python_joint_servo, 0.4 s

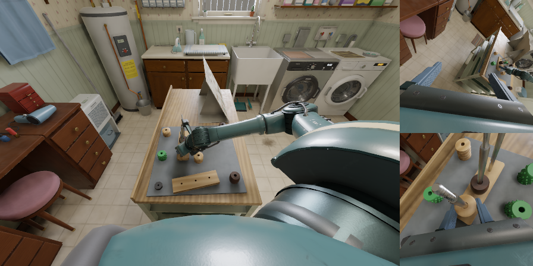R joints 58 54 -88 109 -150 53 63, 503 -206 53, 58 11 -81, 19 -98 0, 42. L joints -15 55 58 123 -83 93 9, 355 413 346, 65 -41 -64, -23 -91 35, 110. Torso joints 481. Base. Head -32 44. Camera 99 -44 573, 61 -38 -70, -54 -84 0
right.servo_j([1.007, 0.935, -1.531, 1.910, -2.616, 0.933, 1.100])
right.gripper.move(0.042)
left.servo_j([-0.254, 0.963, 1.017, 2.153, -1.451, 1.616, 0.159])
left.gripper.move(0.110)
torso.move(0.481)
base.move(0.000, 0.000, 0.000)
head.move(-0.566, 0.771)

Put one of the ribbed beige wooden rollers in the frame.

right.servo_j([0.990, 0.928, -1.532, 1.893, -2.634, 0.920, 1.106])
right.gripper.move(0.057)
head.move(-0.565, 0.771)
